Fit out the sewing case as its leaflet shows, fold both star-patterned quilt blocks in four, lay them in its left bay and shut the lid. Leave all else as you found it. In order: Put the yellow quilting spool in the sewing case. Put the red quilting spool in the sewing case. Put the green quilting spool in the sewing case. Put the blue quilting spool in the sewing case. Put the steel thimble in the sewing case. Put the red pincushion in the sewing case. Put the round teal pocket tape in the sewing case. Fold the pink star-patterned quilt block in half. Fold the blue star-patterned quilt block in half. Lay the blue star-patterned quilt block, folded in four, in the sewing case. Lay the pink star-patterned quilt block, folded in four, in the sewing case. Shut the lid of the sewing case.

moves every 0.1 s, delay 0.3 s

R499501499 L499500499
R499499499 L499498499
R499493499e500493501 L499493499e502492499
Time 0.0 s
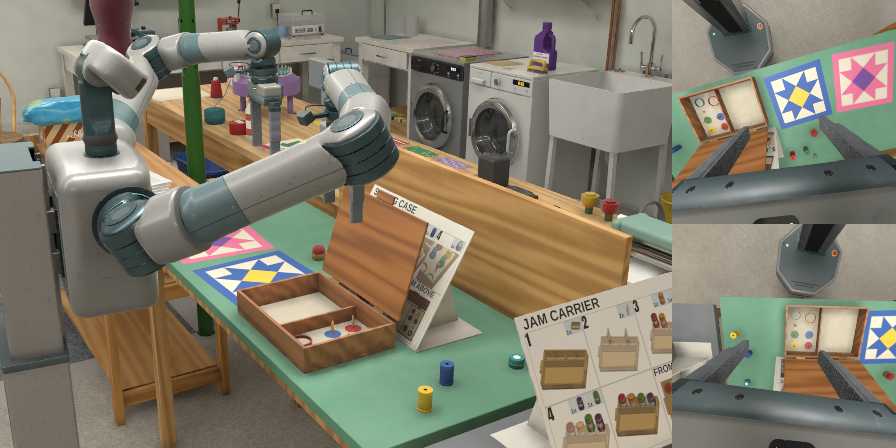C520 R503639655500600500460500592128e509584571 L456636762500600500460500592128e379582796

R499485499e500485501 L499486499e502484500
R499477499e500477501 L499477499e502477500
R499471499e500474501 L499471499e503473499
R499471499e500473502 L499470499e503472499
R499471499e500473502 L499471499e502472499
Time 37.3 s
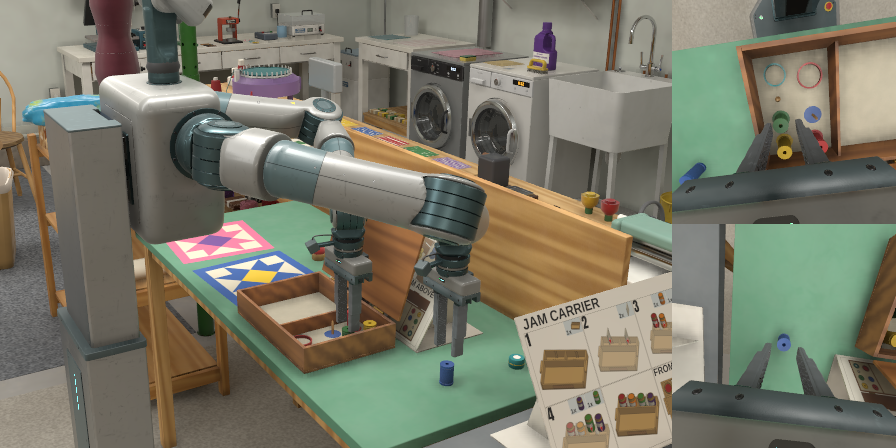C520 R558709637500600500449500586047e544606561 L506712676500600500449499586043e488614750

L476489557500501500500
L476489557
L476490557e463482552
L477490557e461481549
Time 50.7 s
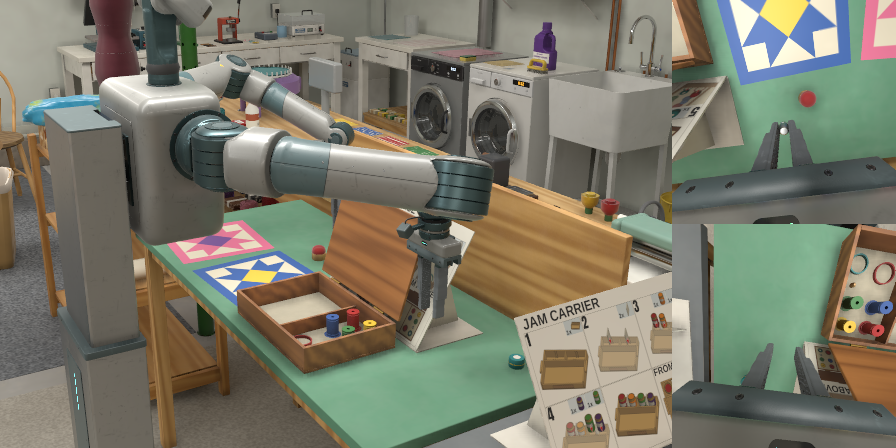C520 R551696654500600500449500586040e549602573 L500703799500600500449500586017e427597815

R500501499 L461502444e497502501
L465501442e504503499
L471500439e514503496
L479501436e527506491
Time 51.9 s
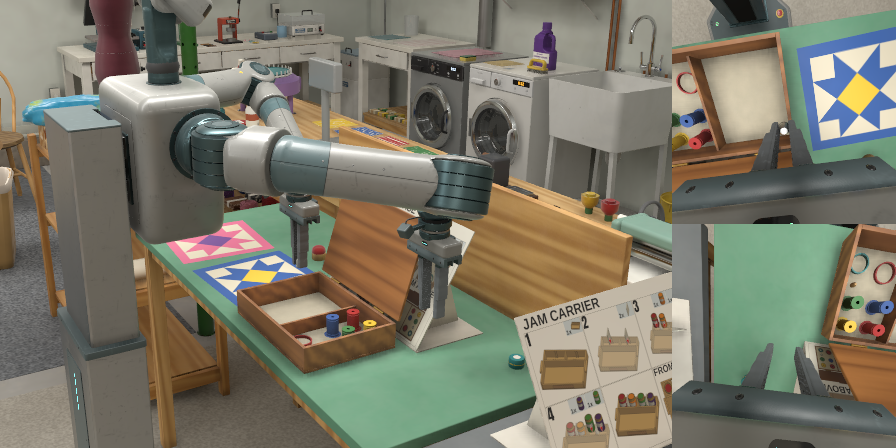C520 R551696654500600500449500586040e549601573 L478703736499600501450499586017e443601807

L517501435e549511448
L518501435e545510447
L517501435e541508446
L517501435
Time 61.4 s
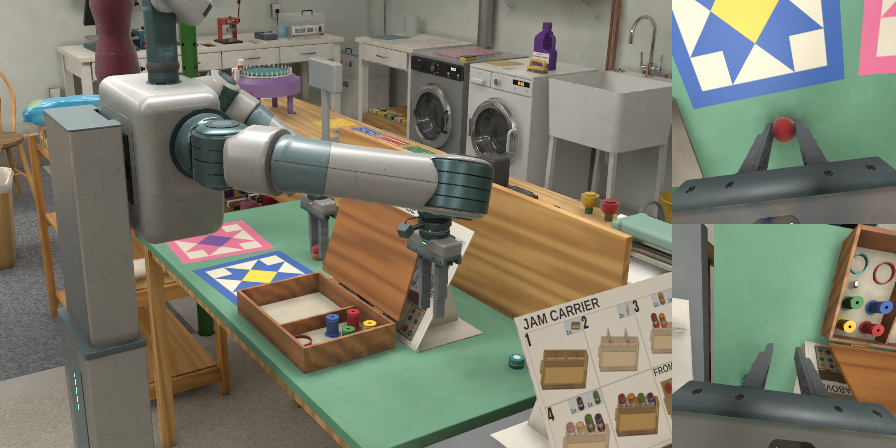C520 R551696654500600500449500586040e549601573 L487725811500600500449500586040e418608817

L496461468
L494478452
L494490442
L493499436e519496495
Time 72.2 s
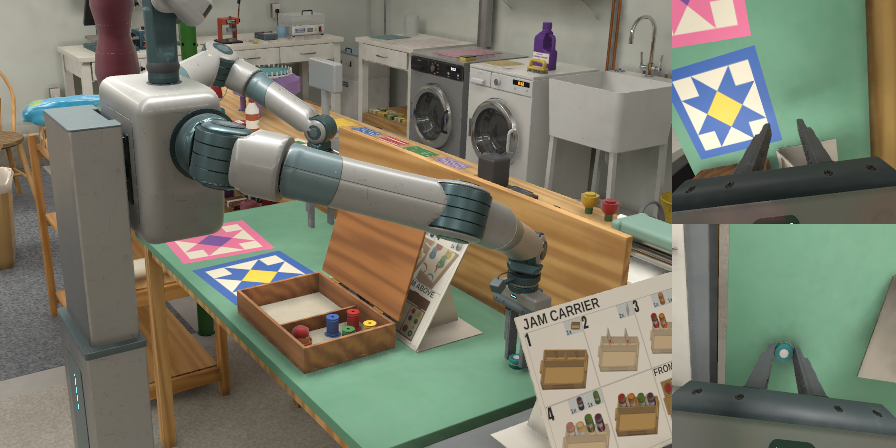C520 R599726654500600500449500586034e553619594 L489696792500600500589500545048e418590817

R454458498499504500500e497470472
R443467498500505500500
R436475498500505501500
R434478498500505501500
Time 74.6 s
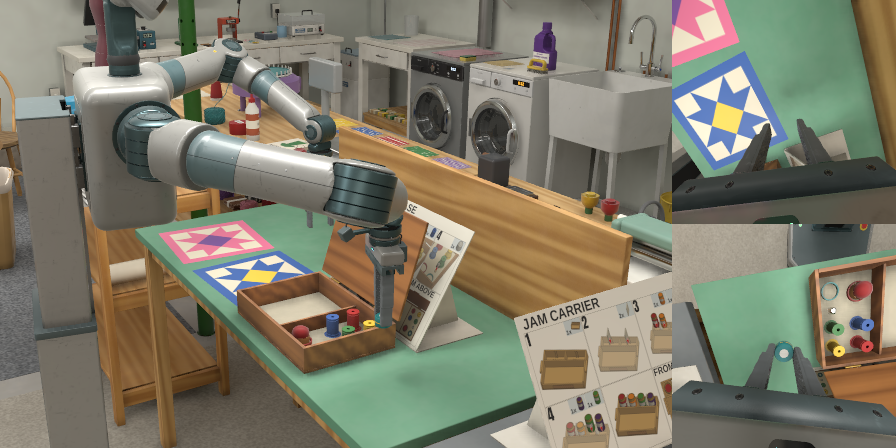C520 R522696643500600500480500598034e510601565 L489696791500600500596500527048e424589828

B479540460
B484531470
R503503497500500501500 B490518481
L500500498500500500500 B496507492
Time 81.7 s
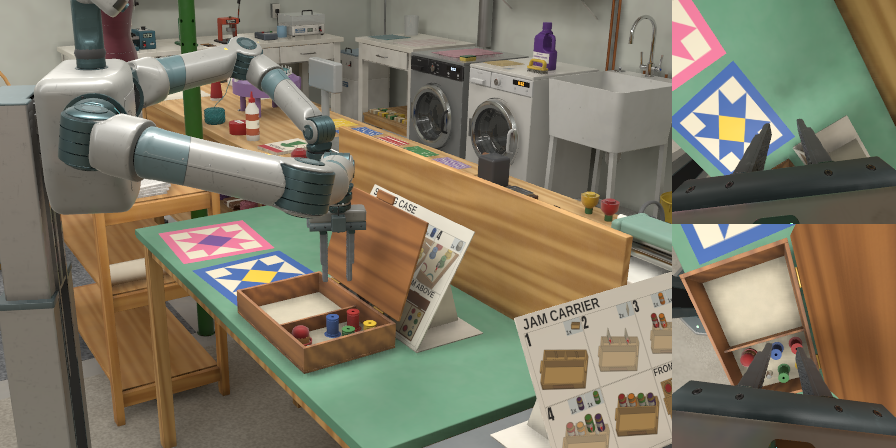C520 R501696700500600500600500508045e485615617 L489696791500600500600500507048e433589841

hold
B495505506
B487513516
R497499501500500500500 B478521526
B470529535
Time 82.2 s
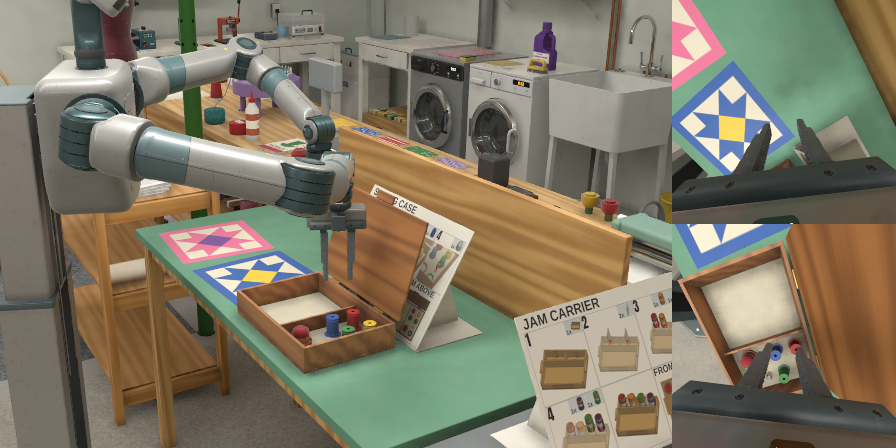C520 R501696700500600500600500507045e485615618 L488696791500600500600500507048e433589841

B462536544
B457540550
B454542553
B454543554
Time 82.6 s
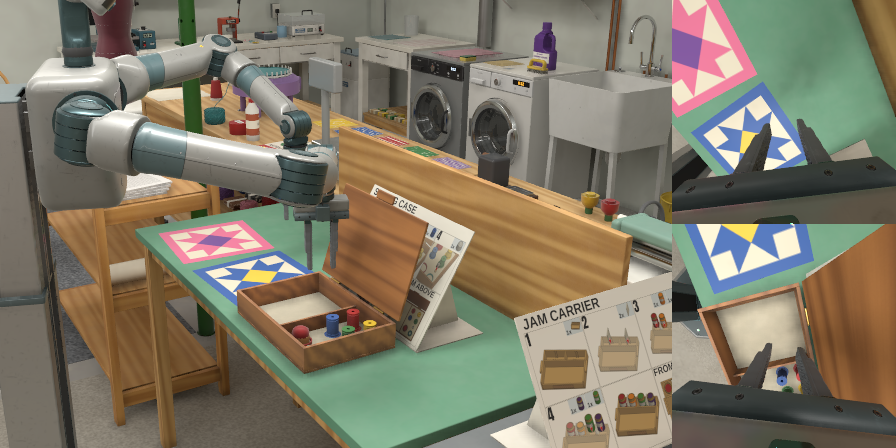C520 R488696721500600501599500515045e480615634 L468696810500600500599500516048e412589853

B455542554
B457540551
B462535545
R500501498 B469529537
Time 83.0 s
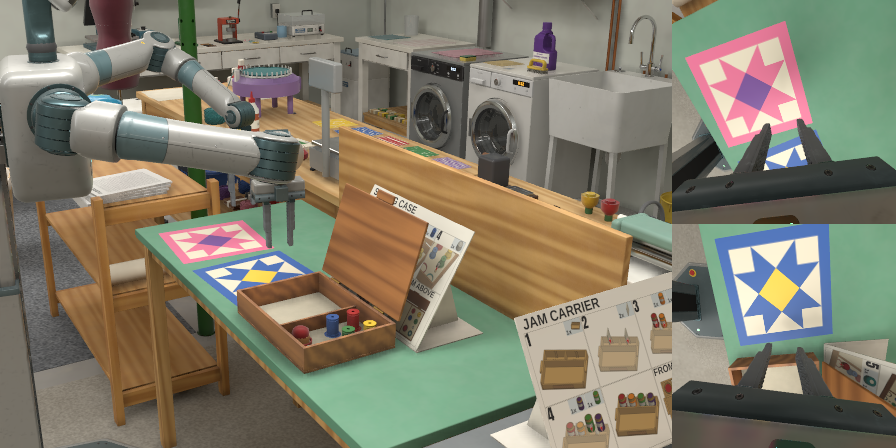C520 R460696758500600500595500531045e466615669 L425696842500600500595500531048e365589875

B477522528
B486514517
B495505507
hold
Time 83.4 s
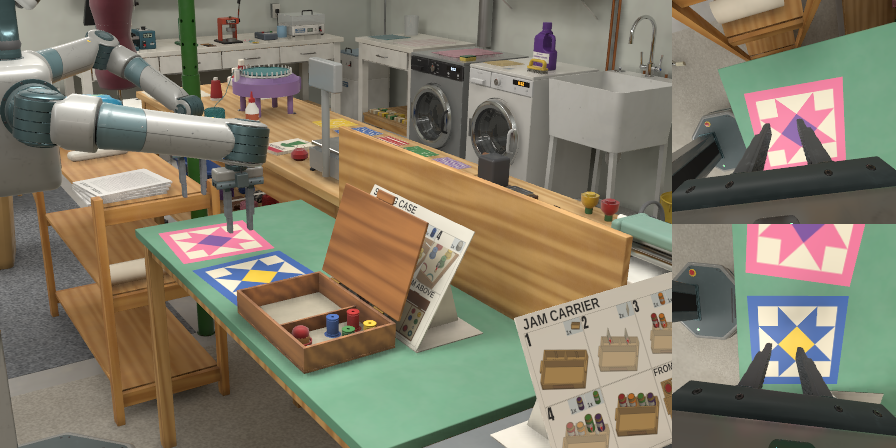C520 R431695784500600500590500544045e448615701 L385696863500600500590500544048e316589888

hold
hold
hold
hold
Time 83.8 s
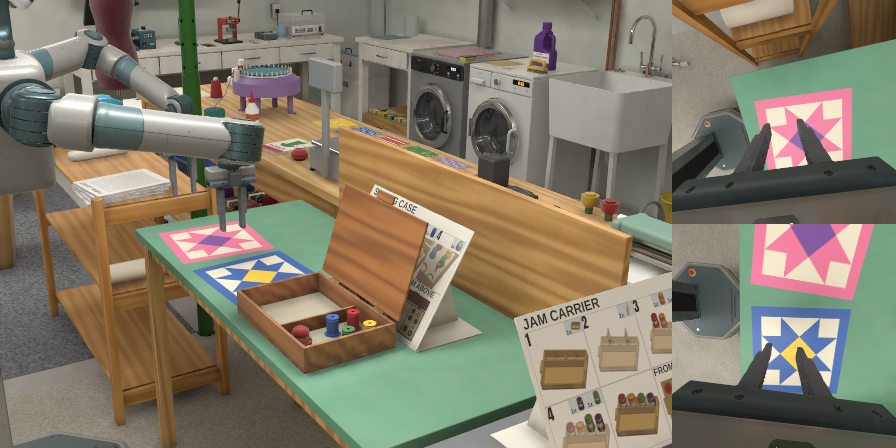C520 R430696786500600500589500545045e446615703 L383696864500600500589500545048e312589889

hold
hold
hold
hold
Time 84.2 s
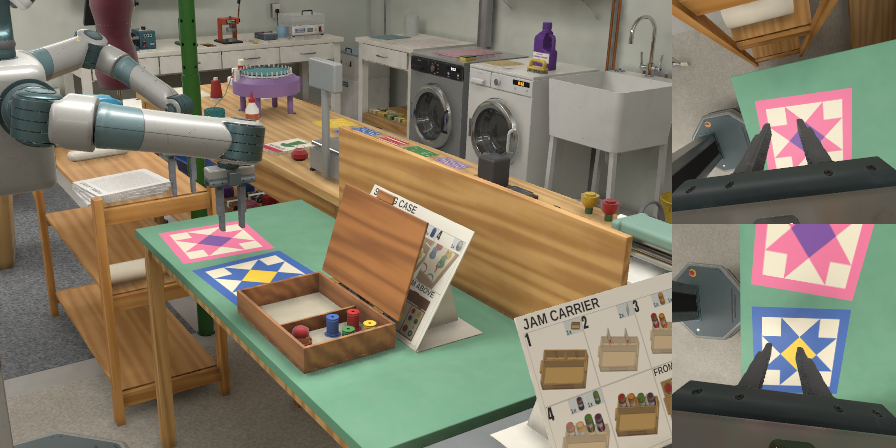C520 R429696786500600500589500545045e446615703 L382696864500600500589500545048e312589889

hold
R499501500 L500501500500500500497
R497503507 L505506504
R495507517 L511513509
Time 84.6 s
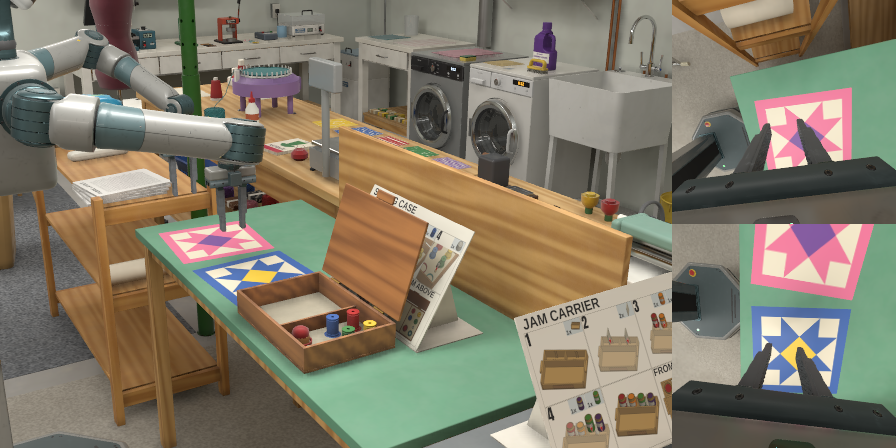C520 R429696786500600500589500545045e446615703 L383696864500600500589500545048e312589889

R492512531 L520523517
R489516542 L525529523
R487518548 L524529523500501499500
R486518550 L519523518
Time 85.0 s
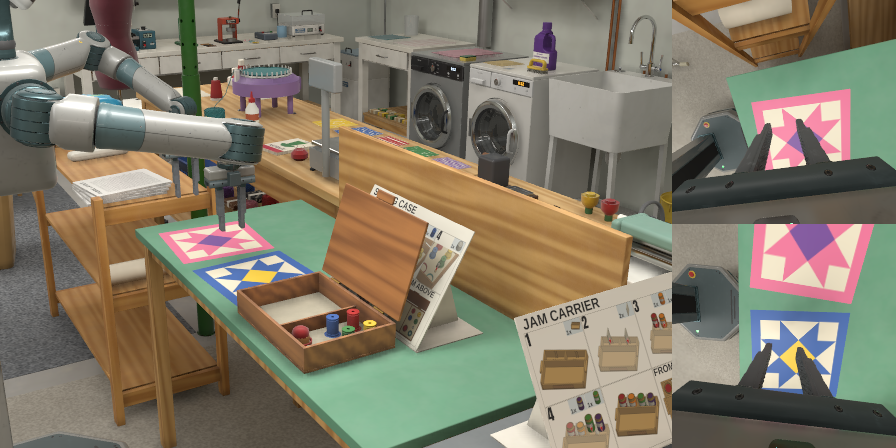C520 R428697789500600500589500545045e446615706 L385698866500600500589501545045e313590889

R486517550 L511513510
R486517548 L505505503
R489515541
R492511531501501499500
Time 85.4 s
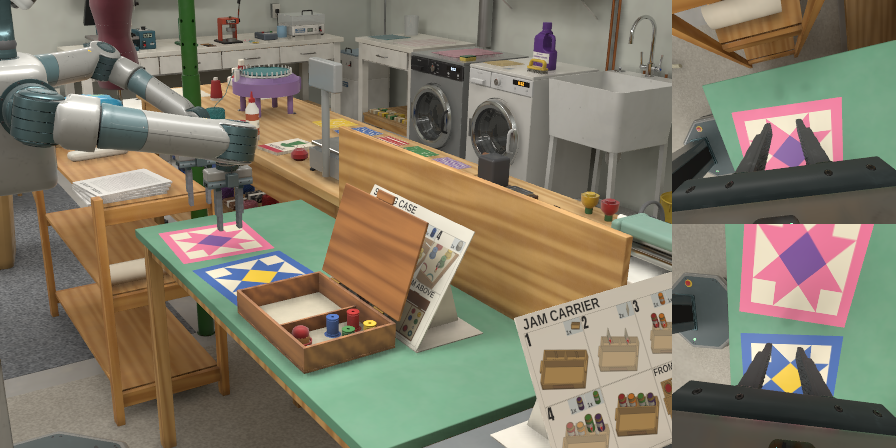C520 R424703807499600499589501545045e440620722 L393708874500600499590501544045e320597887

R495506518
hold
R500501500
hold
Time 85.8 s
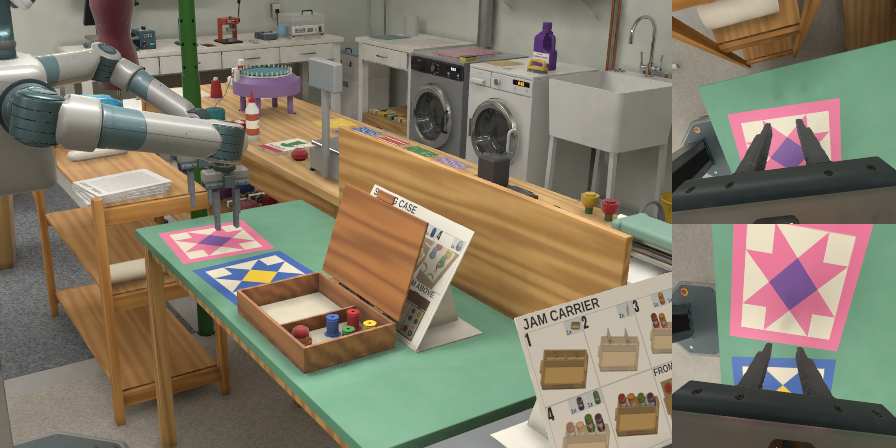C520 R420708821500600499590501544045e431623737 L394708875500600500590500544045e321599886

hold
hold
hold
hold
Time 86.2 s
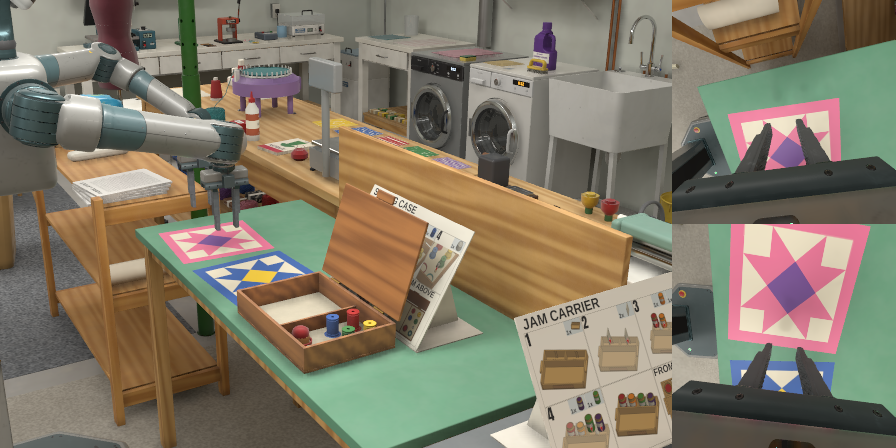C520 R420708822500600500590500544045e430624739 L394708875500600500590500544045e321598886

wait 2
R499509499 L500508499e508502497
R499518499 L500517499
R499528499 L500526499
R499531499500499500500 L500531499
R499533499 L500533500501500500500
R499531499 L499531500
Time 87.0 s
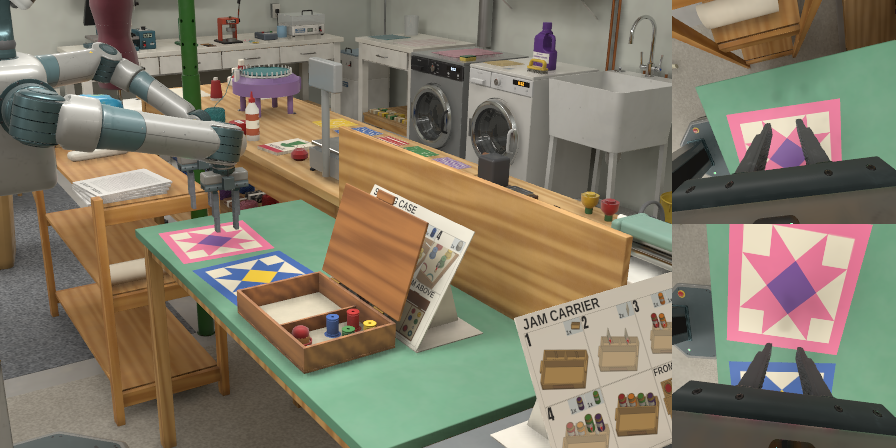C520 R420711822500600500590500544045e429625739 L394711875500600500590500544045e322599886

R500525499 L499525500
R499519499 L499518499
R499514499 L500514499
R499512499 L499512498
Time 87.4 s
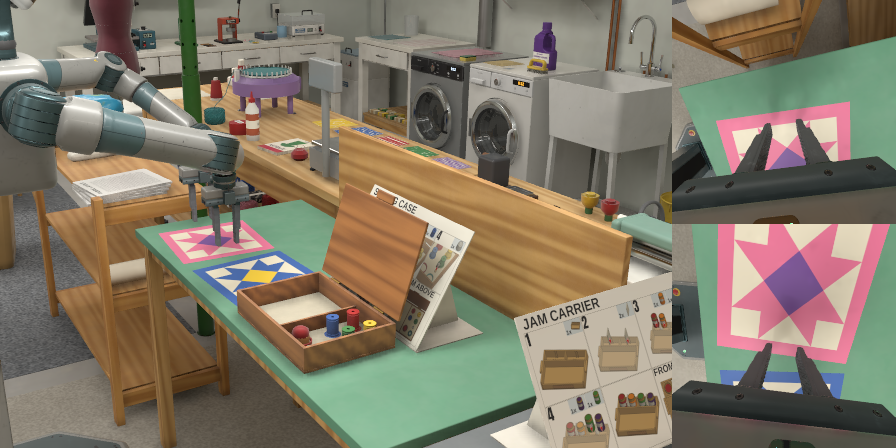C520 R420722822500600500589500545045e426631740 L394722875500600500590500544045e325606884

R500508499 L499508499
hold
hold
hold
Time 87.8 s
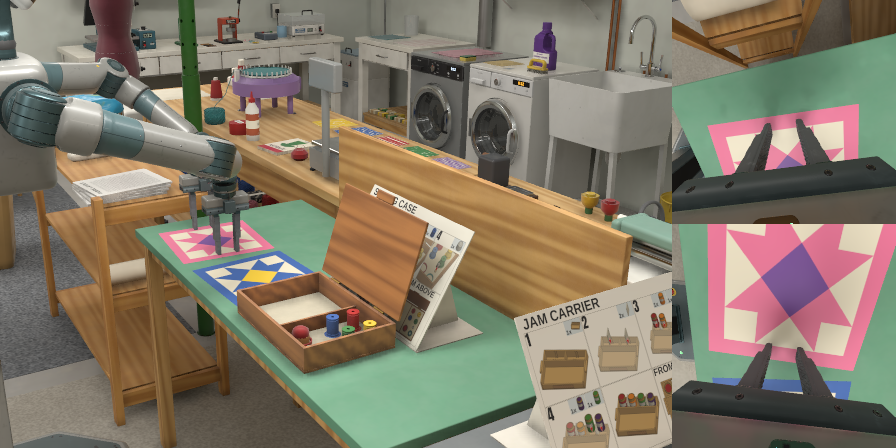C520 R420728822500600500589500545045e424635741 L394728875500600500590500544045e326610883

L500503499
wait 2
R500504498500500500490 L499503499500500500490
R500504498500500500490 L499503499500500500490
R500504498500500500490 L499503499500500500490
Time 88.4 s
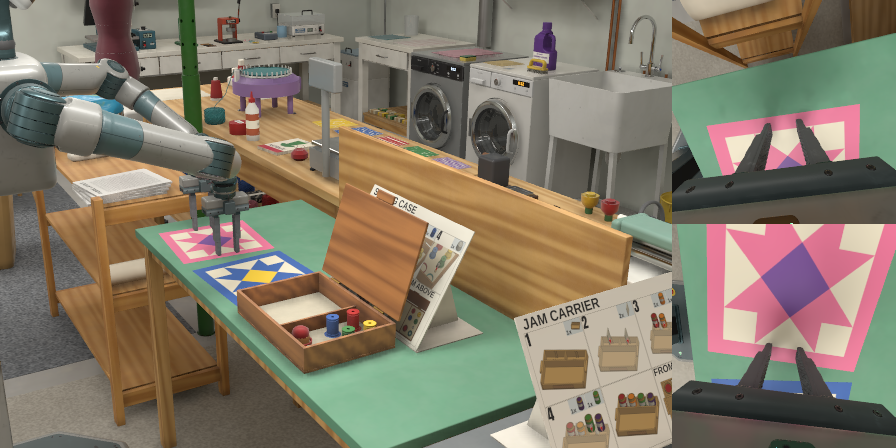C520 R420728822500600500589500545045e424635741 L394728875500600500590500544045e326611883

R500504498500500500490 L499503499500500500490
R500504498500500500490 L499503499500500500490
R500504498500500500490 L499503499500500500490
R500504498500500500493 L499503499501500500490
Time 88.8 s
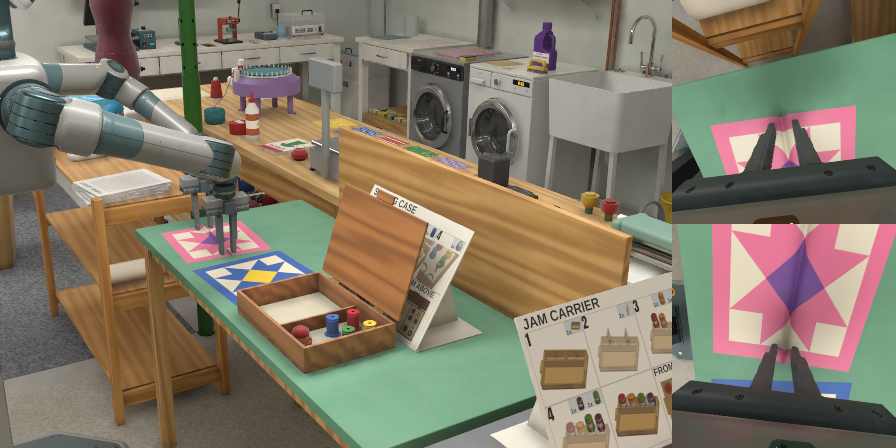C520 R420728822500600500589500545025e424635741 L394728875500600500590500544025e326611883

R500504498500500500493 L499503499501500501492
R500504498500500500495 L499503499500500501495
hold
L499503499500500500495
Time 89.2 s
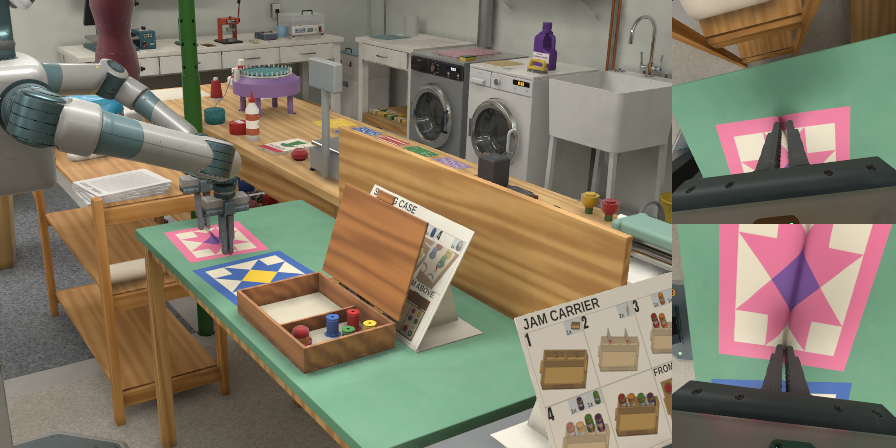C520 R420728822500600500589500545006e424635741 L395728875500600501590500544004e326611883

hold
hold
hold
hold
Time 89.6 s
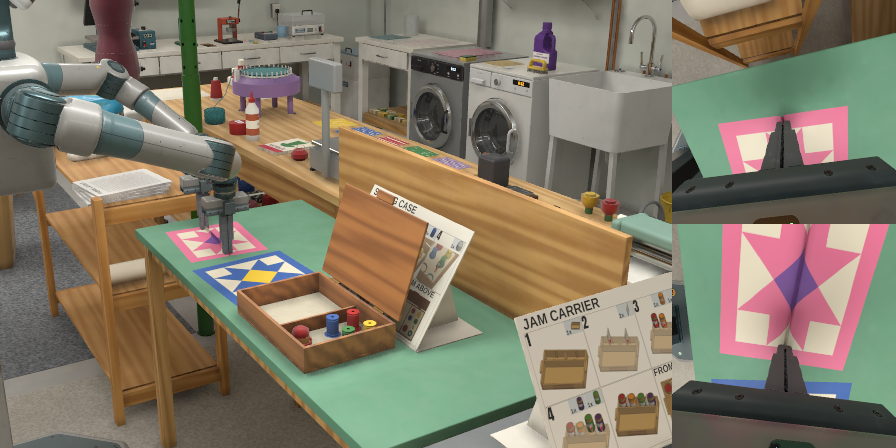C520 R420728822500600500589500545002e424635741 L395728875500600500590500544002e326611883

hold
R505493500 L503493501e503492499
R510481503 L508481503
R516466507500501500500 L515465505
R519457509 L518456506
R522453511500501499500 L521452508501500499500
R524453512501500497500 L525453510501500497500e507476498
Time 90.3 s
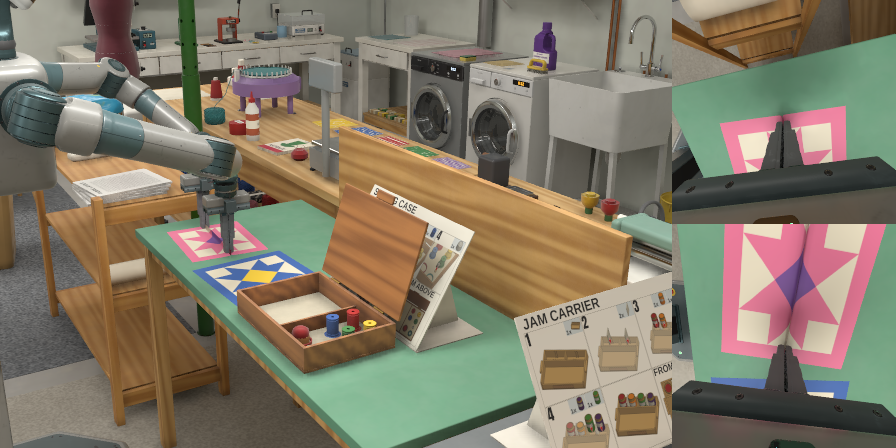C520 R421726823500600500589500545002e425633741 L396726876500600500590500544002e327609883

R527455513502500496500 L528455512502500496500
R529457513503500495500 L529457513503500495500
R525462511504500493500 L524463510504500493500
R516471507504500491500 L515472506505500491500
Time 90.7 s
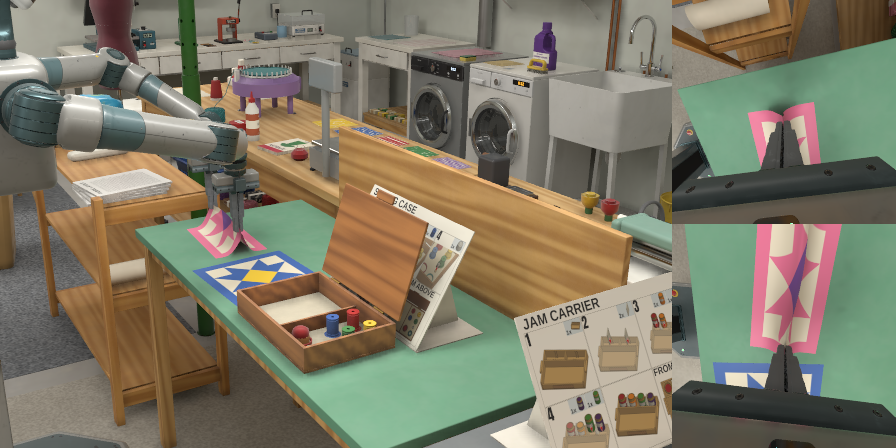C520 R429710827501600500590499544002e427624743 L403710879501600501590499544002e328601883

R499491499505500489500 L497492498505500490500
R482510490505500490500 L481511490505500490500e475499511
R471524485505500491500 L471524485504500491500e471505512
R469527483504500493500 L470527483503500492500e474507510
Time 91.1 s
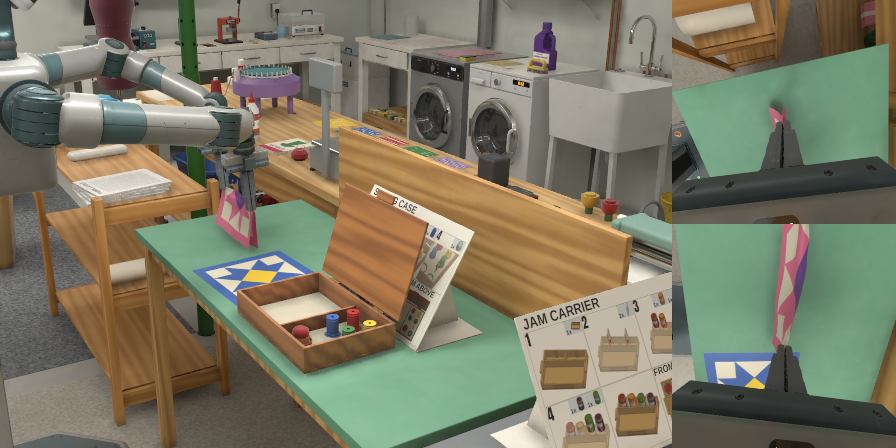C520 R438696831509600504589490544002e429615744 L412696883509599505589490544002e328594883

R469527483503500494500 L470527484502500493500
R470528483502500495500 L470527484502500494500
R470527484503500495500 L470527484502500494500
R471526484503500495500 L469526485503500494500
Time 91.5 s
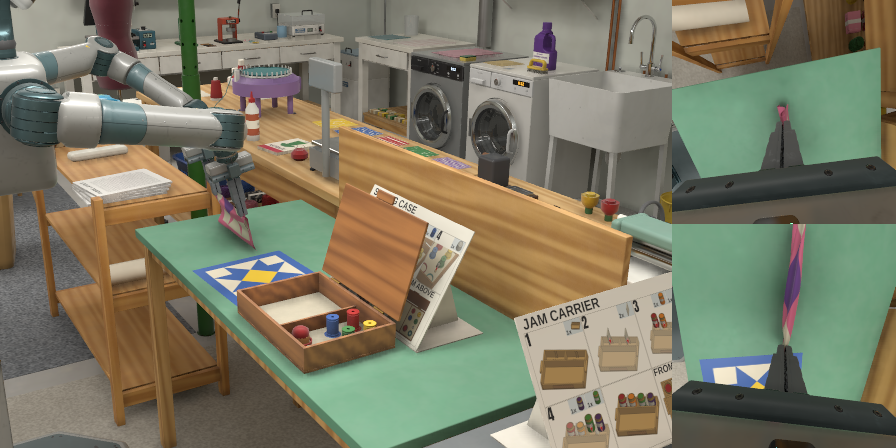C520 R430701828521597510587477543002e431617739 L404702879520597511587477543002e318594887

R470526484503500494500 L470526484503500494500
R470526484503500494500 L470526485503500494500
R470527484503500494500 L470526485503500494500
R471526484503500494500 L470526485503500494500
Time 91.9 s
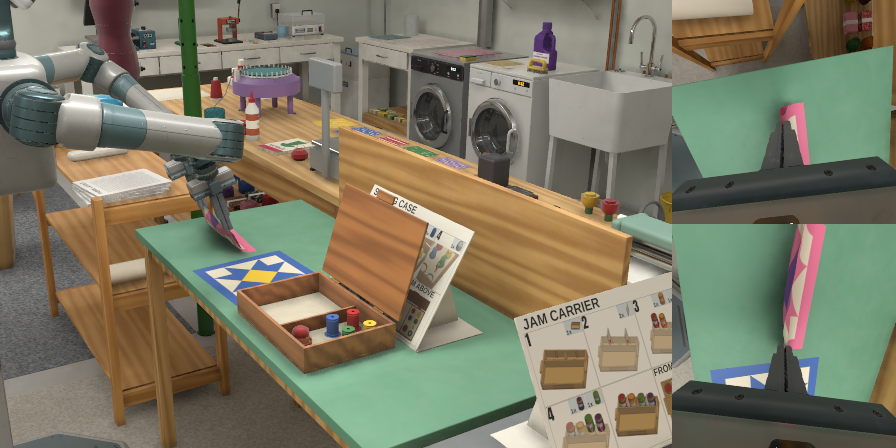C520 R420711822527595513586470542002e431623737 L394711874527595513585470542002e309600890

R473524485502500495500 L473523486503500495500
R477520487502500496500 L477520488502500495500
R485513491501500497500 L486512492
L493506496
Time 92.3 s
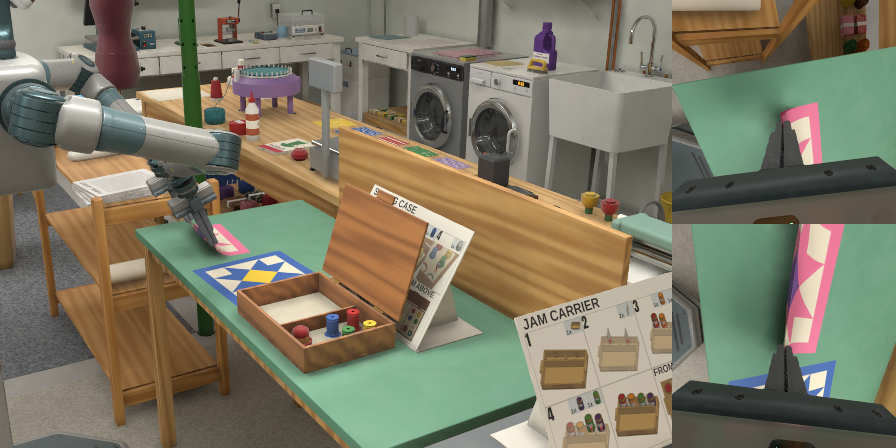C520 R409720817534593517583462541002e428631737 L383720869534593517583462541002e300609891

L498502498501500500500
hold
hold
hold
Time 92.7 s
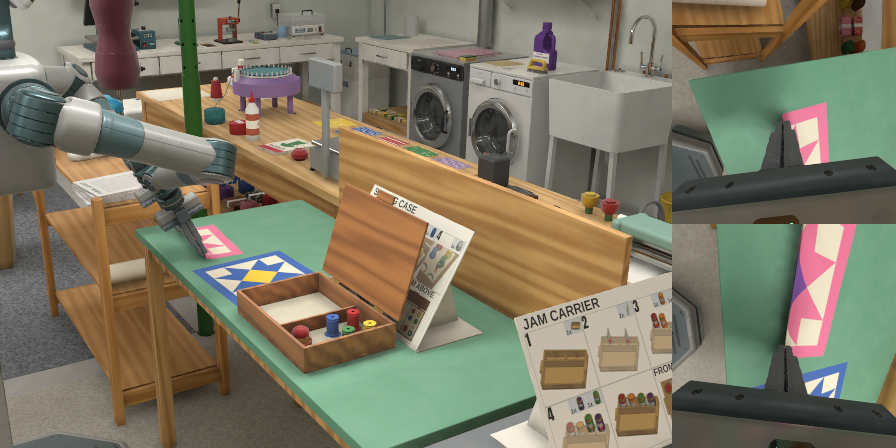C520 R403725814538591518581458540002e426635738 L377725867538591518581458541002e294614891

hold
hold
R500501498 L500500499
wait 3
R500500498501500500512 L499500499500500500512
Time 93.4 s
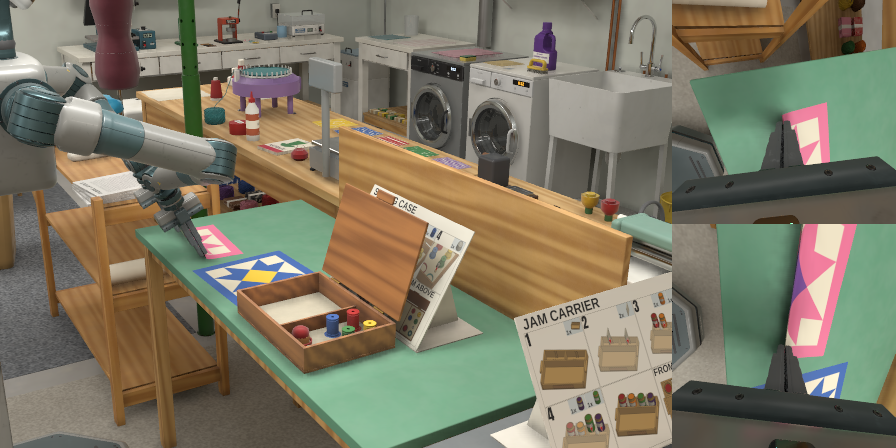C520 R403725814538591518582458540002e426636738 L377726866538591519581458540002e295615891

hold
hold
hold
R498500499 L499500498
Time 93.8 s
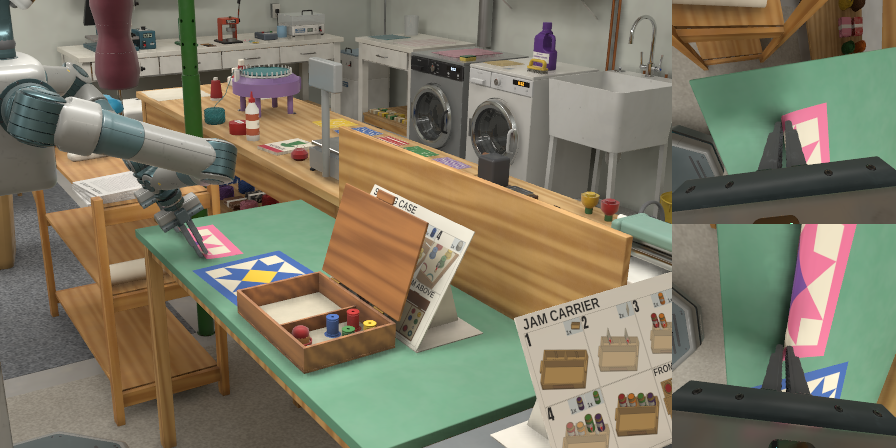C520 R403725814538591518582458540014e426636738 L377726866538591519581458540014e295615891

R489497495 L490497494e496496501
R480492490 L481493490
R478480487 L478481488
R485470487 L484470488
R503468482498499502500 L501468481499500502500
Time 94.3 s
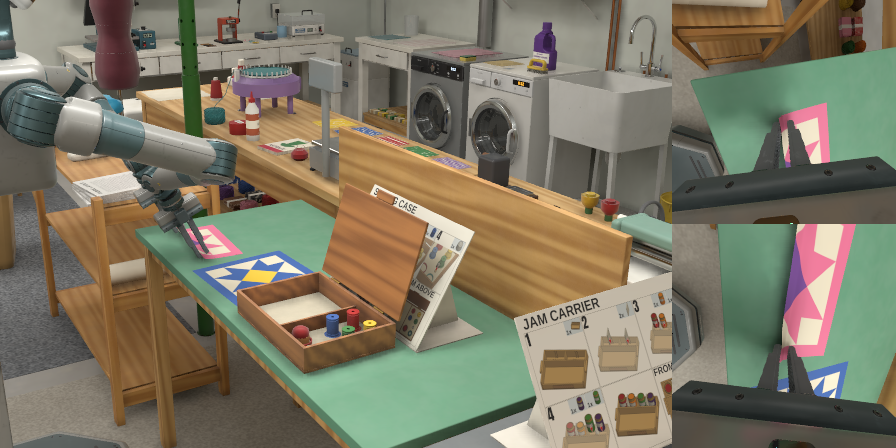C520 R403725813538591519582458540014e426636738 L376725866538591519581458540014e294614891

R522475473497499505500 L518474473498499504500
R540485464496498507500 L535483463497498507500e558489494
R549492459496498508500 L544491457496498508500e574491487
R551496457495497508500 L548494454495497509500
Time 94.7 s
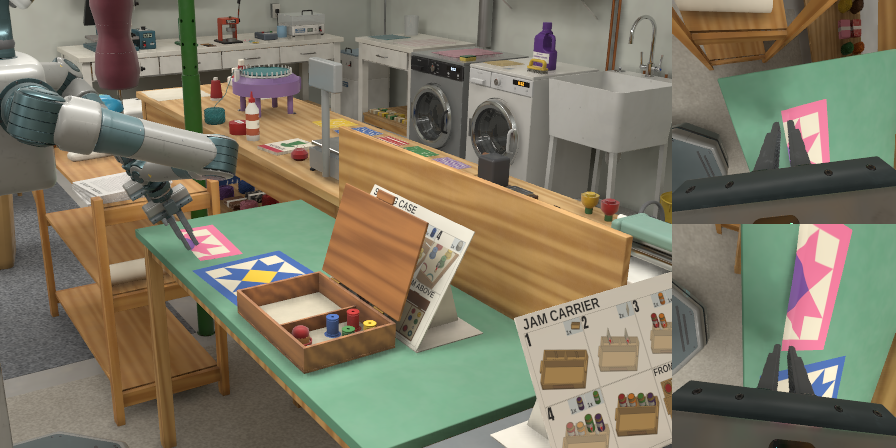C520 R397716809537591519581458540014e428632737 L370717862537591518581458541014e289610893

R551497457495497508500e526477444 L547496454495497509500
R550497457495497508500e522477444 L546496454495497508500
R551496457495498508500e518479445 L546497453495498508500
R552497456495498508500e514481446 L548496453495498508500
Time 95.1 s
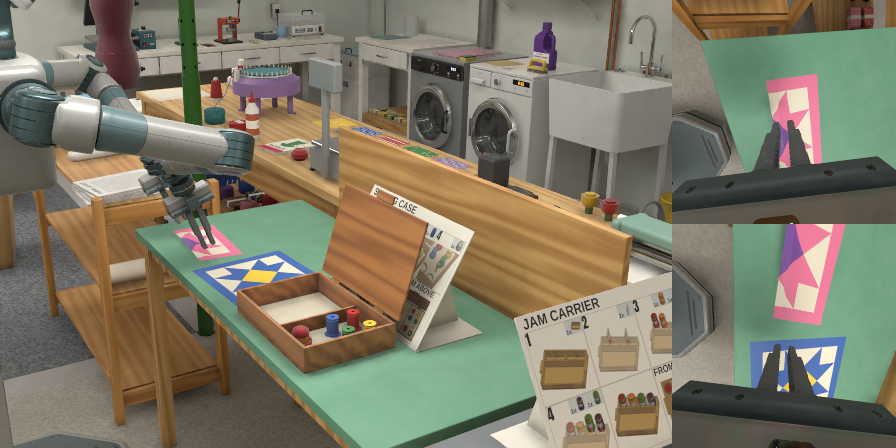C520 R413712796529595515584468544014e440624719 L385712848529595515584468544014e312607889

R552497457496498509500e511481449 L548496453495498508500
R552497457496497509500 L548496453495497508500
R552497457496497508500 L547497453495497508500
R551496457495497508500 L547496454496497508500
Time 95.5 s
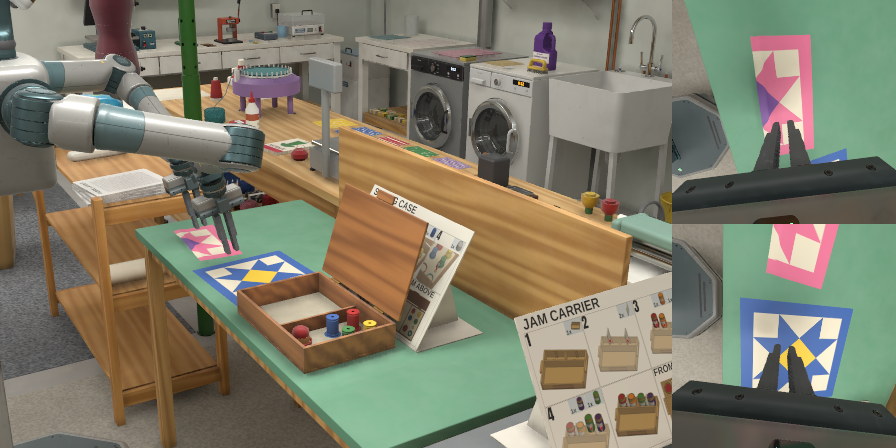C520 R431711781518598510585479549014e447617699 L401711832518598510585480549014e336607879

R550496458495498508500 L546496455496498507500
R543496464496498507500 L539497461496498506500e539506457
R534498471497498505500 L530498469496498505500
R519499483 L518498482
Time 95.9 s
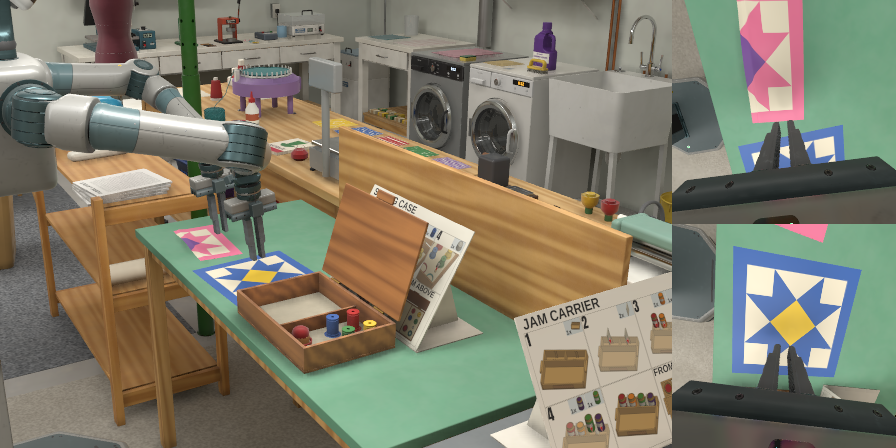C520 R452709763506600504585493553014e449611680 L421709814506600504585493553014e360609860

R508499492 L507499492
hold
R499500500
hold
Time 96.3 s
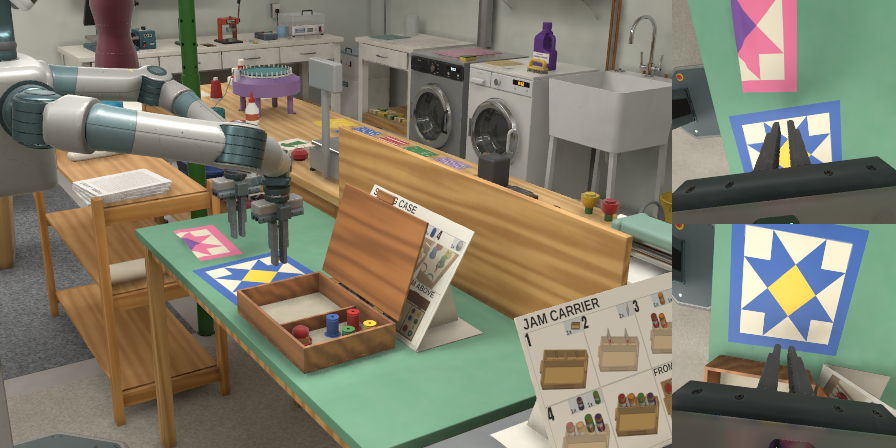C520 R463709754500600501584499555014e449610676 L431708804500600500584500555014e367610851

hold
hold
R498501501 L499501501
hold
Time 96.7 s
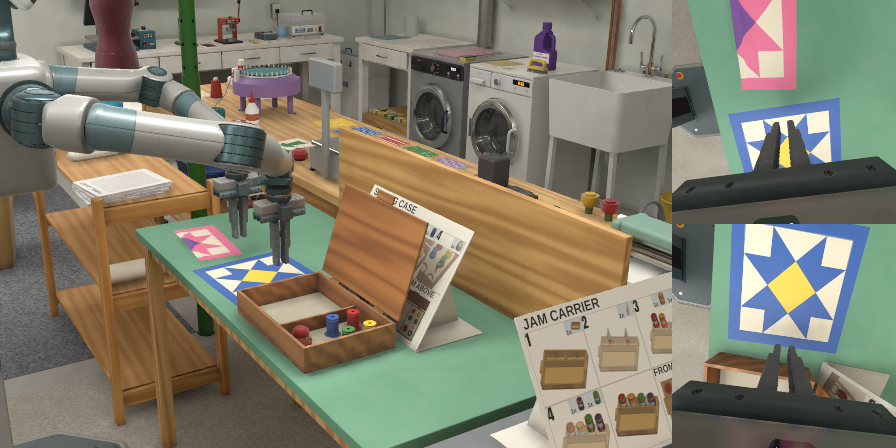C520 R464708754500600501584499555014e449610675 L431708803500600500584500555014e367610850

hold
R498500501
hold
hold
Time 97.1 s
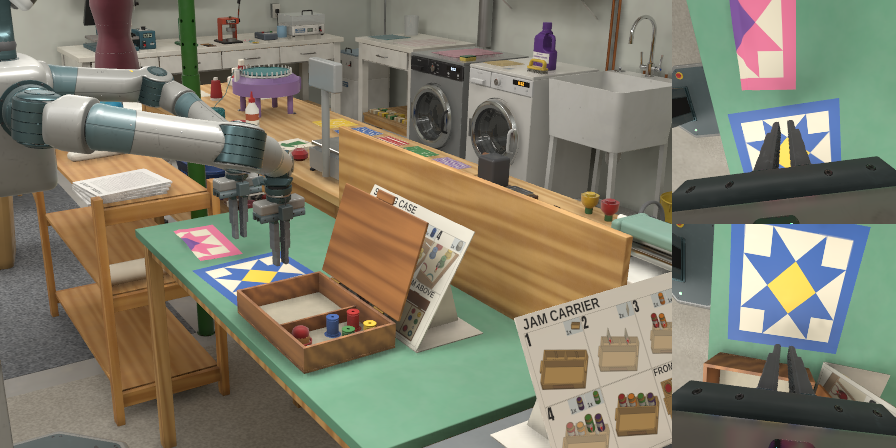C520 R464709754500600501584499555014e449610675 L431708804500600500584500555014e367610850

L498500501
R499505500500500500532 L498505501500500500532
R499513500 L498513501
R499523500499500500500 L499523501
R499529501 L499530501
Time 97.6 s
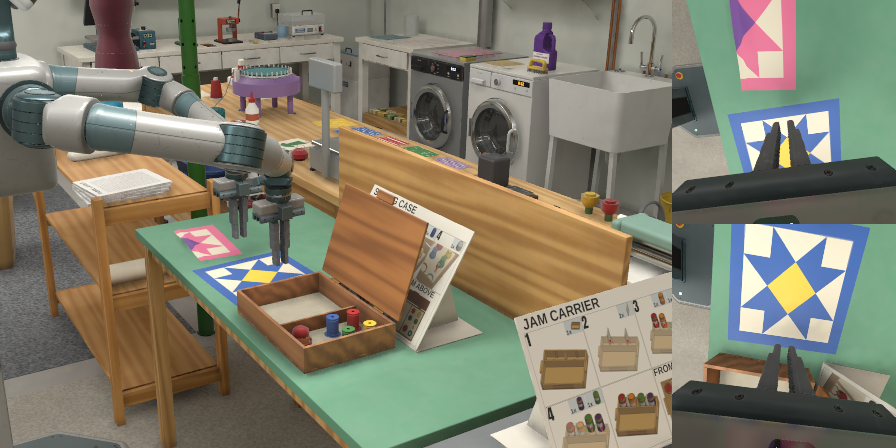C520 R464709754500600501584499555014e449610676 L431709804500600500584500555014e367610851

R498532501 L499533501
R498532501 L499532502
R498528500500500500500e497515510 L498528501
R499522500e498510510 L499522500
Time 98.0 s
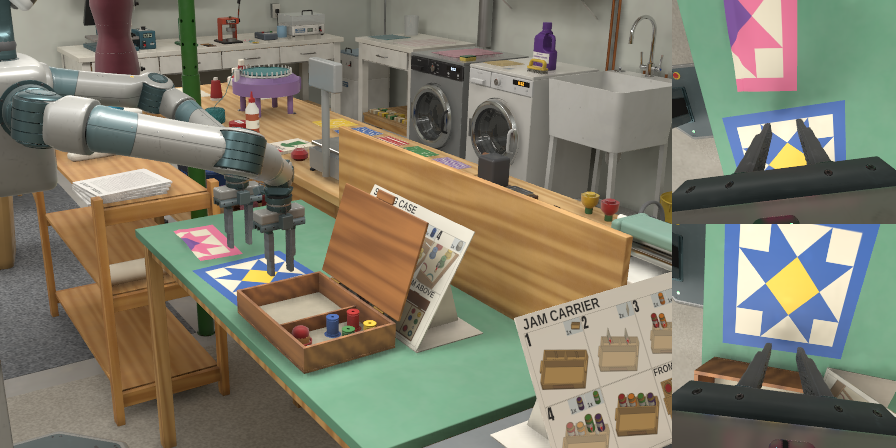C520 R464718755500600500584500555046e448616678 L431718804500600500584500555046e367617849

R499516500 L499516500
R499513500 L499514500
R499510500 L499510500
L499506500
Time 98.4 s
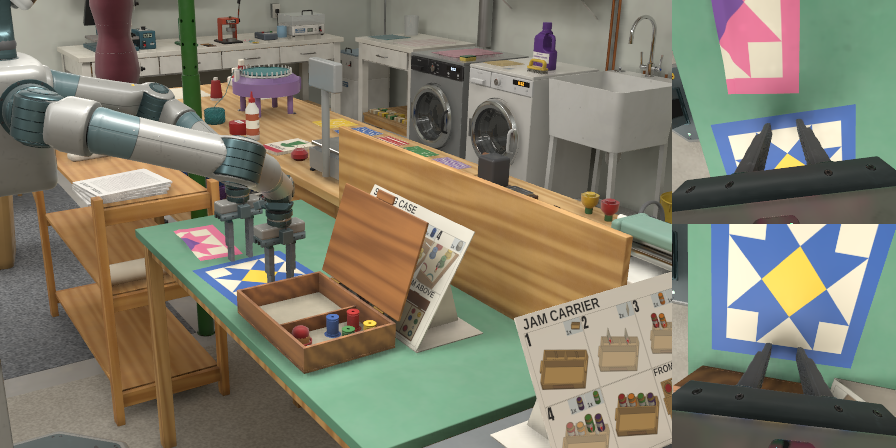C520 R463726755500600500584501555046e447620681 L431726805500600500584500555046e367622847

hold
hold
R499504500500500500490 L498504500500500500490
R499504500500500500490 L498504500500500500490
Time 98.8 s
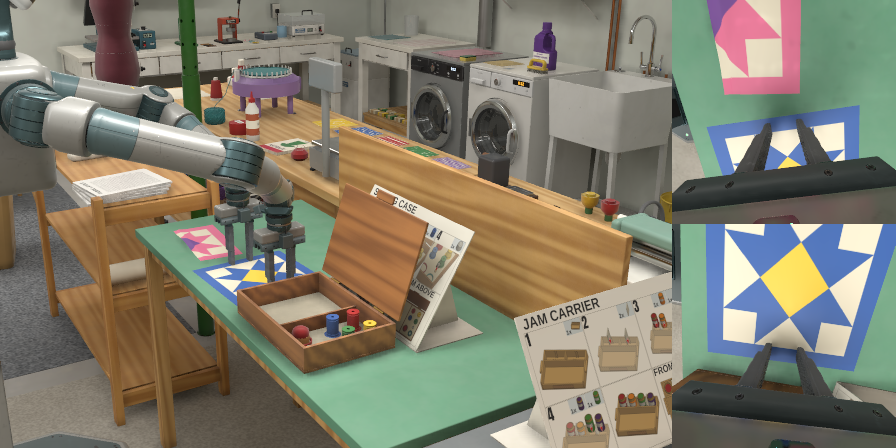C520 R463728755500600500584500555046e447621681 L431728805500600500584500555045e367624846

R499504499500500500490 L499504500501500500490
R499504499500500500490 L499504500501500500490
R499504499500500500490 L499504500500500500490
R499504499499500500490 L499504500500500500490
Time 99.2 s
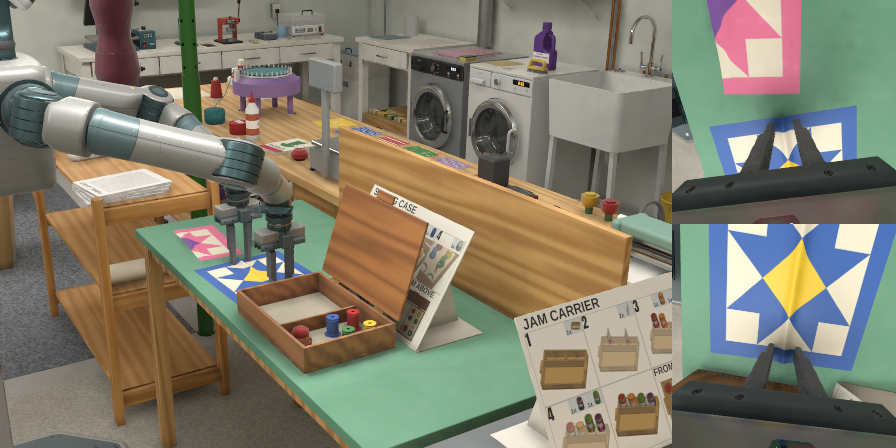C520 R463728755500600500584500555032e447621682 L431728804500600500584500555036e367624846

R499504499499500500490 L499504501500500500490
R499504499500500500492 L498504501500500500492
R498504499500500500494 L498504501500500500492
hold
